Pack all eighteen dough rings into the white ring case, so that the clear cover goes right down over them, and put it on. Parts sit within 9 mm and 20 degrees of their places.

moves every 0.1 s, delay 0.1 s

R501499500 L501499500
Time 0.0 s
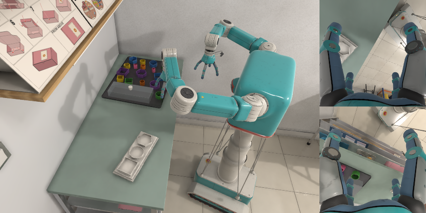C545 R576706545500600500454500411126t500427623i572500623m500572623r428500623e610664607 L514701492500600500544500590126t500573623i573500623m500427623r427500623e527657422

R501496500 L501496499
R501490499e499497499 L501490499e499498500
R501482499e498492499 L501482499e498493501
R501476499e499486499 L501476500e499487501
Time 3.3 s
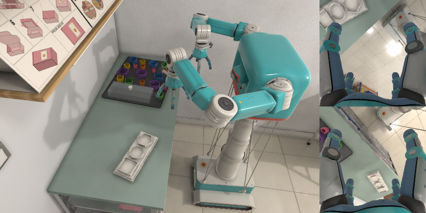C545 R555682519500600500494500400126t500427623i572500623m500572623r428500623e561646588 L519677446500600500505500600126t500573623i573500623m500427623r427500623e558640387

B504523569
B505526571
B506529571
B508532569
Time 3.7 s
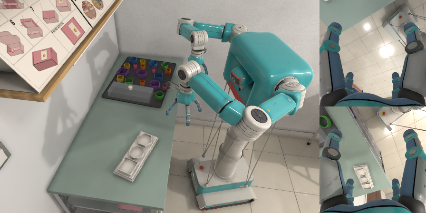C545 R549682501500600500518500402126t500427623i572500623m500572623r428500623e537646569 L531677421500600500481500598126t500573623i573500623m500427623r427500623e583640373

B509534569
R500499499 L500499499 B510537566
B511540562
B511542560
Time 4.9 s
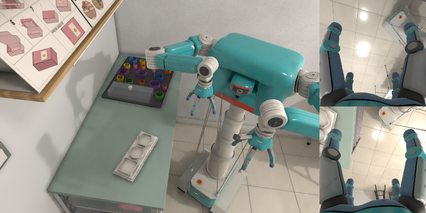C545 R551682439500600500578500438126t500427623i572500623m500572623r428500623e497646483 L591677368500600500421500561126t500573623i573500623m500427623r427500623e661640366

B505564531
B504566526
B503567520
B502569514
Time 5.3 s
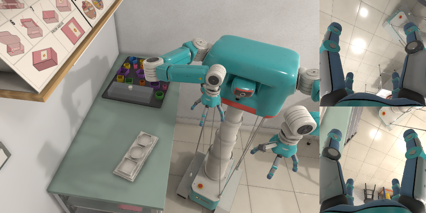C545 R557682426500600500587500451126t500427623i572500623m500572623r428500623e496646460 L607677361500600500412500547126t500573623i573500623m500427623r427500623e677640372

B501571508
B500572503
L500498501 B499573497
B499574490
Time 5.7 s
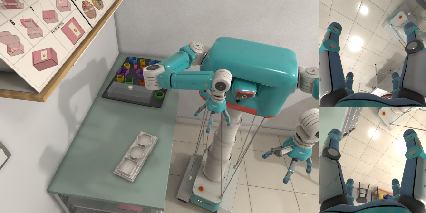C545 R561682418500600500592500460126t500427623i572500623m500572623r428500623e497646447 L617677359500600500408500539126t500573623i573500623m500427623r427500623e686640376

hold
B491575483
B479575495
B465569529
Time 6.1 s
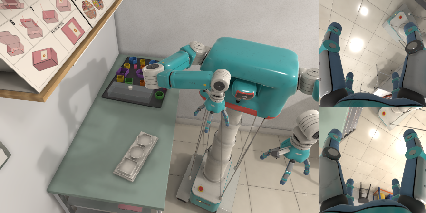C545 R558682420500600500589500455126t500427623i572500623m500572623r428500623e496646453 L611677358500600501410500544126t500573623i573500623m500427623r427500623e680640372

B456568536
B447567539
L500499502 B440566541
L500498503 B436565542
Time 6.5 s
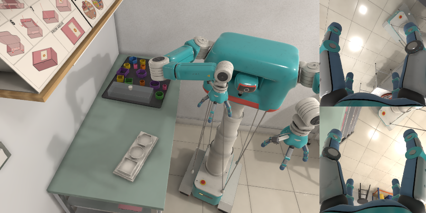C545 R566682435500600500590500457126t500427623i572500623m500572623r428500623e504646466 L621677374500600500409500542126t500573623i573500623m500427623r427500623e690640389

B434564543
B435564543
B439563542
B445563541
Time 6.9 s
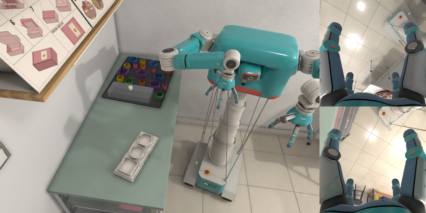C545 R579682457500600500592500460126t500427623i572500623m500572623r428500623e515646485 L636677398500600500408500538126t500573623i573500623m500427623r427500623e704640415

B453563540
B464563537
B477563534
hold
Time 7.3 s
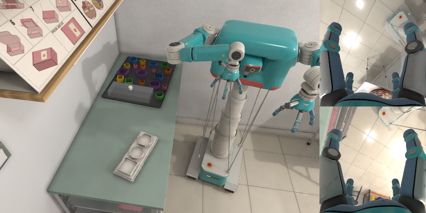C545 R588682472500600500593500463126t500427623i572500623m500572623r428500623e523646498 L646676415500600500406500535126t500573623i573500623m500427623r427500623e714640434

hold
hold
L500499501
hold
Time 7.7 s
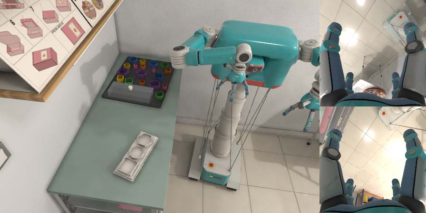C545 R595682467500600500596500472126t500427623i572500623m500572623r428500623e527646489 L658677416500600500404500527126t500573623i573500623m500427623r427500623e723640442

R497498504 L496497504
hold
hold
hold
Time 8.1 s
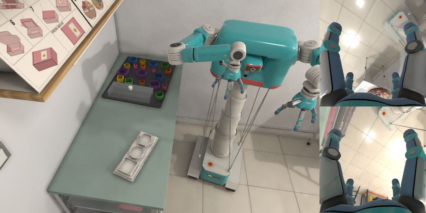C545 R590682471500600500594500467126t500427623i572500623m500572623r428500623e525646495 L651677416501600500405501532126t500573623i573500623m500427623r427500623e718640438

hold
L498499501 B499500495
L500498502
R502500502500500499500 L501498501
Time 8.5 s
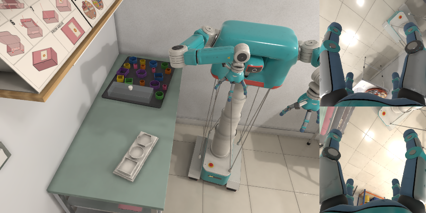C545 R591682469500600500595500468126t500427623i572500623m500572623r428500623e526646492 L653677415500600500405500530126t500573623i573500623m500427623r427500623e720640438

R504501499501500497500 L506499502500499500500
R503501502501501496500e497512501
R499502503501502495500e496517502 L501498502
R497504501501503494500e494520504 L498499500
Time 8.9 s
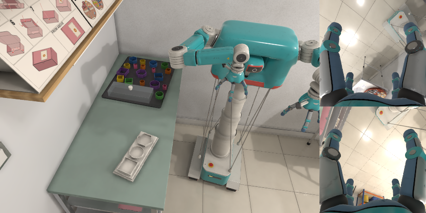C545 R593683469504600501595497469126t500427623i572500623m500572623r428500623e526649491 L656677416501600500404500528126t500573623i573500623m500427623r427500623e722640440

R497505500501504494500e491521506 L498499499500501500500
R497506501502504493500e492522507 L499498500
R496506502502505491500e492526509 L499498502
R495507502502506490500e491527511 L498499502
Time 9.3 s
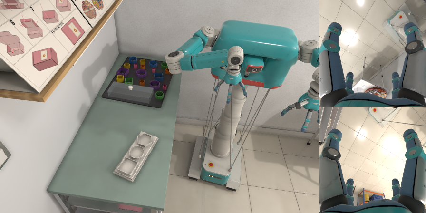C545 R592686469513599503593489464126t500427623i572500623m500572623r428500623e523658494 L655677416500600500404500529126t500573623i573500623m500427623r427500623e722640441

R493508502503507490500e491530513
R492509501503508490500e490531516
R490510501502509490500e492533518
R488511502502510489500e492536522
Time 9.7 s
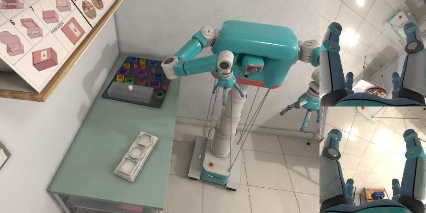C545 R590690470529596505585476454126t500427623i572500623m500572623r428500623e519671500 L655677416501600500404500529126t500573623i573500623m500427623r427500623e721640441

R485512503503511489500e492536525
R482514502503512489500e493535528
R480516503504514490500e494535532
R477517505504515490500e495534536
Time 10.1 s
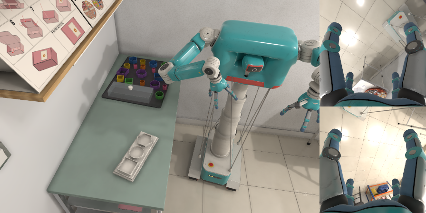C545 R583696470545589502571465439126t500427623i572500623m500572623r428500623e515686511 L655677416500600500404500529126t500573623i573500623m500427623r427500623e721640441

R474518507504516491500e495533540
R471520510504517492500e498531542
R468522512504519493500e500530546
R466523515505519494500e501526549
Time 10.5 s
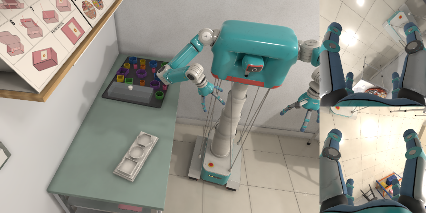C545 R572704473557582495549461422126t500427623i572500623m500572623r428500623e513701528 L655677416500600500404500529126t500573623i573500623m500427623r427500623e721640440

R464524519505519495500e502521550
R463525523506520496500e504518553
R462525527507521498500e506515553 L501499501
R461525531507521499500e507510554
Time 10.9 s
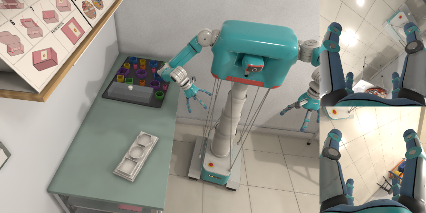C545 R556715480560578483520465409126t500427623i572500623m500572623r428500623e514711550 L655677416500600500404500529126t500573623i573500623m500427623r427500623e721640440

R461524535507520500500e509506555
R461522539508519502500e510501554
R462520543508519503500e511497553
R463518546509519504500e512494552
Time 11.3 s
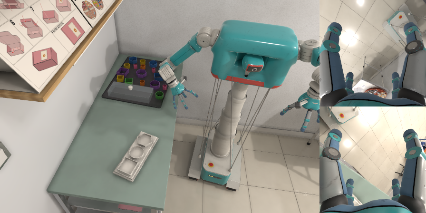C545 R539726495554580474490475404126t500427623i572500623m500572623r428500623e518714574 L655677416500600500404500529126t500573623i573500623m500427623r427500623e721640441

R465515549509518505500
R467511550509517506500
R469508551510516506500
R472505551510515507500
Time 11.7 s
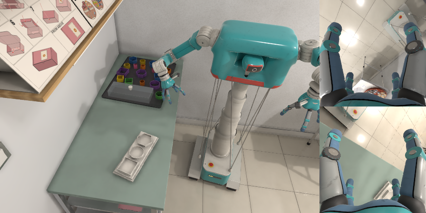C545 R523733516540587472465486407126t500427623i572500623m500572623r428500623e524709597 L655677416500600500404500528126t500573623i573500623m500427623r427500623e721640441

R474502551509514507500
R477498549509512507500
R479495547510511508500e511476531
R481493545509510508500e511474529
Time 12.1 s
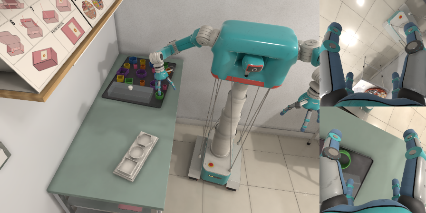C545 R511735539525594478447494415126t500427623i572500623m500572623r428500623e530701613 L655677416500600500404500529126t500573623i573500623m500427623r427500623e721640441

R483492542508509507500e512476525
R485490538508508506500e510478521
R487489534508507506500e508479517
R489489530507506506500e508481515
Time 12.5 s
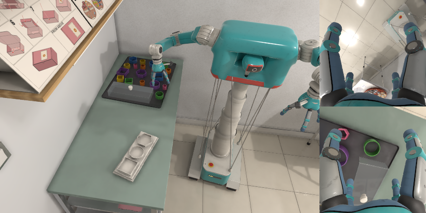C545 R503731557512598487436498423126t500427623i572500623m500572623r428500623e535690624 L655677417500600500404500529126t500573623i573500623m500427623r427500623e721640441

R491489527506505505500e508483513
R493490522505504504500e506485510
R494491518505503504500e505487508
R496493514504503503500e504490506
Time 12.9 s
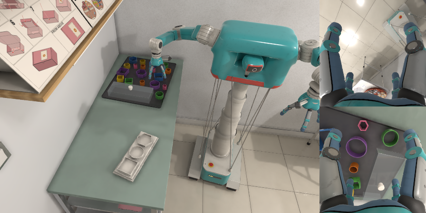C545 R498727569504600496430500429126t500427623i572500623m500572623r428500623e538683630 L655677417500600500404500529126t500573623i573500623m500427623r427500623e721640440

R497495510502502502500
R498496506501501501500
hold
hold
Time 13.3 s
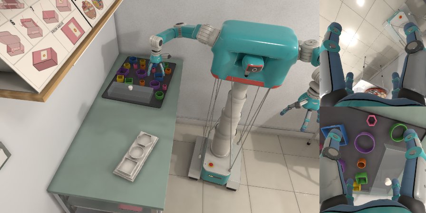C545 R497725574500600500428500431126t500427623i572500623m500572623r428500623e540680632 L655677416500600500404500529126t500573623i573500623m500427623r427500623e721640440

hold
hold
hold
hold
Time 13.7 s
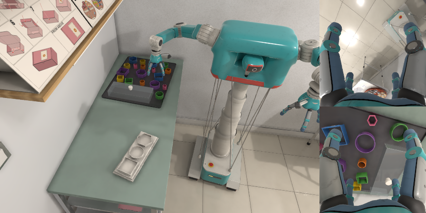C545 R497725574500600500428500431126t500427623i572500623m500572623r428500623e540680632 L655677416500600500404500529126t500573623i573500623m500427623r427500623e721640440

hold
R503502500500502500500t500507500i494500500m500494500r506500500
R506506500500506500500t500512500i488500500m500488500r512500500
R510511500500510500500t500511500i489500500m500489500r511500500
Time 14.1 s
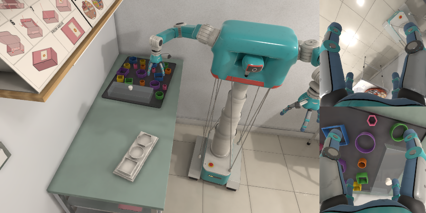C545 R497726574500600500427500432126t500429623i571500623m500571623r429500623e540680632 L655677416500600500404500529126t500573623i573500623m500427623r427500623e721640440

R514516500500513500500t500509499i490500499m500490499r510500499
R516517500500515500500t500506500i490500500m500490500r510500500
R517518500500517500500t500505500i489500500m500489500r511500500
R517518500500517500500t500505500i488500500m500488500r512500500
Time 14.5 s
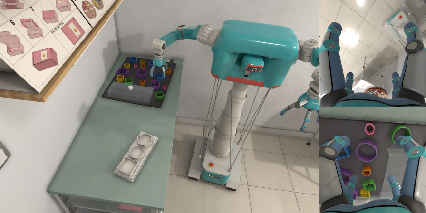C545 R503732574500600500416500446101t500443623i557500623m500557623r443500623e545684632 L655677416500600500404500529126t500573623i573500623m500427623r427500623e721640440

R517519500500517500500t500506500i489500500m500489500r511500500
R516520500500516500500t500507500i489500500m500489500r511500500
R514521499500513500500t500508500i488500500m500488500r512500500
R509519500500509500500t500509500i488500500m500488500r512500500
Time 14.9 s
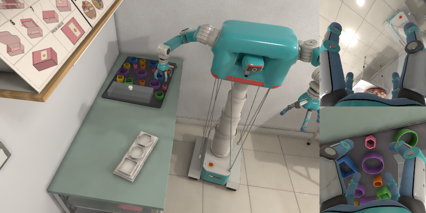C545 R510741574500600500405500470081t500449623i544500623m500544623r456500623e553691632 L655677416500600500404500529126t500573623i573500623m500427623r427500623e721640440

R504515501t500509500i488500500m500488500r512500500
R501508500501501500500t500511500i494500500m500494500r506500500
R500502500t500512500i494500500m500494500r506500500
R500499501500500500500t500512500i496500500m500496500r504500500
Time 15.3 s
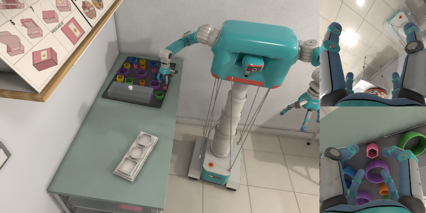C545 R512748574500600500402500478057t500461623i531500624m500531623r469500623e557695631 L655677417500600500404500529126t500573623i573500623m500427623r427500623e721640440

Rt500504499i491500498m500491498r509500498
Rt500514495i476500490m500476490r524500490
R500500500t500505499i494500498m500494498r506500498
R500503500t500512497i488500495m500488495r512500495
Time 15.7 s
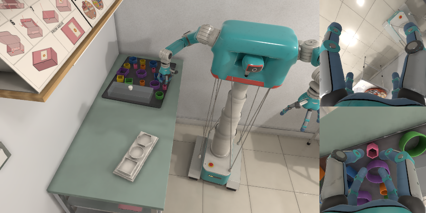C545 R512748574500600500402500478035t500472622i520500621m500520621r480500621e557695631 L655677417500600500404500529126t500573623i573500623m500427623r427500623e721640440

R500508501t500496503i513500505m500513505r487500505
R500513501
R500517501t500494502i512500504m500512504r488500504
R500519501
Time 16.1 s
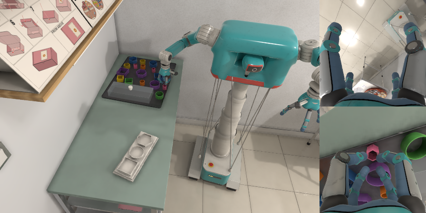C545 R512752574500600500402500478032t500476623i521500622m500521622r479500622e558696630 L655677416500600500404500529126t500573623i573500623m500427623r427500623e721640440

R500517500
R500513500
R500509501
R500504500
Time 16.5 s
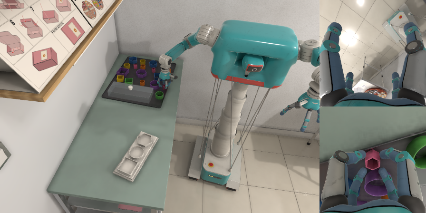C545 R512760574500600501402500478039t500474623i526500623m500526623r474500623e559699629 L655677416500600500404500529126t500573623i573500623m500427623r427500623e721640440

hold
hold
hold
R500499501500499500500t500508500i492500500m500492500r508500500
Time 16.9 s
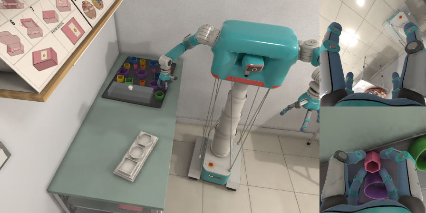C545 R512761574500600500402500478039t500474623i526500623m500526623r474500623e559699628 L655677416500600500404500529126t500573623i573500623m500427623r427500623e721640440

Rt500502499i497500499m500497499r503500499
Rt500505498i491500497m500491497r509500497
Rt500504500i495500500m500495500r505500500
Rt500502501i497500501m500497501r503500501
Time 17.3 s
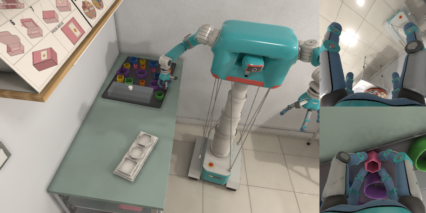C545 R512761574500600500403500477030t500478622i521500622m500521622r479500622e559699629 L655677416500600500404500529126t500573623i573500623m500427623r427500623e721640440

R500497500t500499500i499500500m500500501r501500500
R500490500t500503498i493500496m500493496r507500496
R500481500t500508496i487500493m500487493r513500493
R500468500t500509496i486500493m500486493r514500493
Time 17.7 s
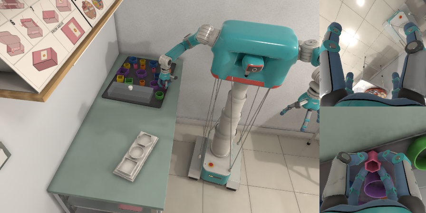C545 R512759574500600501403500477027t500479622i520500623m500520623r480500623e559698629 L655677416500600500404500529126t500573623i573500623m500427623r427500623e721640440

R499458499m500488494r513500494
R489459489
R477467477
R469480467500499500500
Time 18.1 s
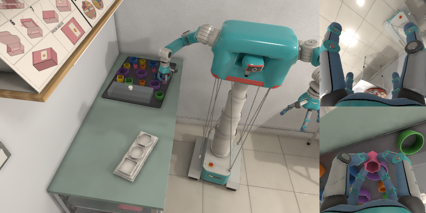C545 R510743572500600500403500477025t500480622i519500622m500518622r481500622e553694630 L655677417500600500404500529126t500573623i573500623m500427623r427500623e721640440

R468490460500498500500e446502472
R476496453e443489472
R485498450500499500500e448486469
R493499448500498500500e458497463
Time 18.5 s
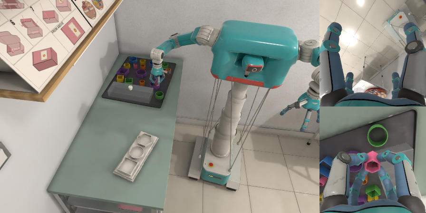C545 R498738555500600500403500475025t500480622i519500622m500518622r481500622e530693619 L655677416500600500404500529126t500573623i573500623m500427623r427500623e721640440

R499499446499498500500e462499459
R500499445e464496457
R498499446500499500500
R497498446499498500500
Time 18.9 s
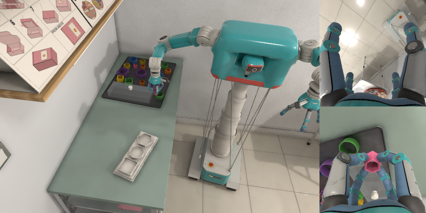C545 R496738531500600501404500474025t500480622i519500622m500518622r481500622e512691601 L655677416500600500404500529126t500573623i573500623m500427623r427500623e721640440

R496498446499498500500
R494499446
R492499446499498500500
R492498447
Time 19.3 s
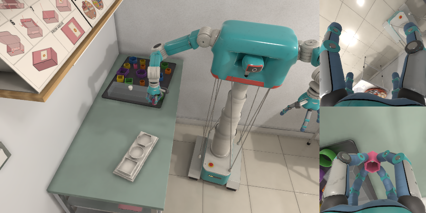C545 R493738507500600501404500472025t500480622i519500622m500518622r481500622e503694578 L655677416500600500404500529126t500573623i573500623m500427623r427500623e721640440

R491498447500498500500
R489498447
R489498446499498500500
R489498447
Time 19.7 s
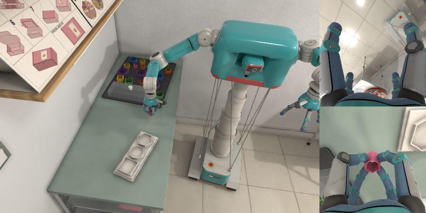C545 R489738483500600501405500469025t500480622i519500622m500518622r481500622e502695553 L655677416500600500404500529126t500573623i573500623m500427623r427500623e721640440

R489499448499498501500
R489502452
R490505458
R493508471499499500500
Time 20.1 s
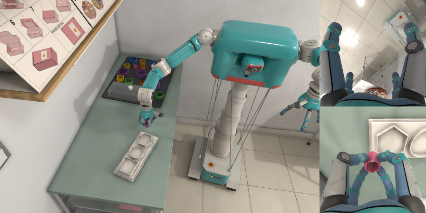C545 R484739460500600501406500467025t500480622i519500622m500518622r481500622e506691529 L655677416500600500404500529126t500573623i573500623m500427623r427500623e721640440

R496509484
R498506495
hold
R500498501500500501500
